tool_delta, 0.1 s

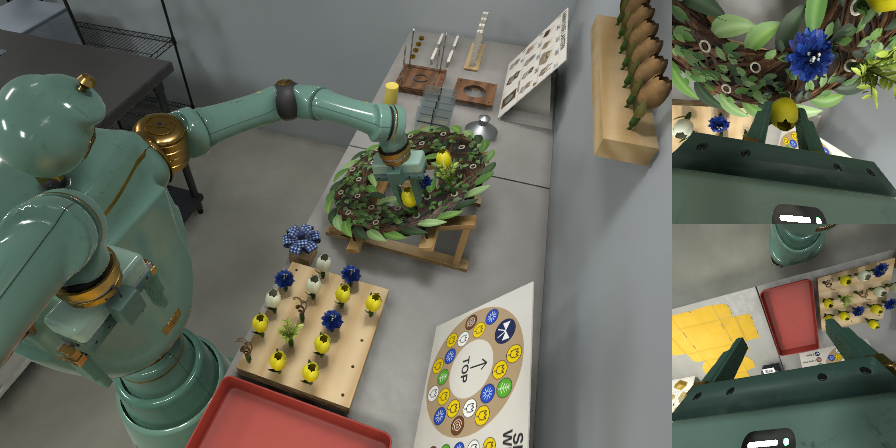R -275 538 286, 0 100 0, 35 0 94, 110. L 163 750 751, 32 94 -9, 89 -33 -31, 33. Base. Camera 971, -1 75 67, 100 1 0

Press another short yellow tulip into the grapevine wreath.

R497501501500500500500 L499501509500499500494 B500500500
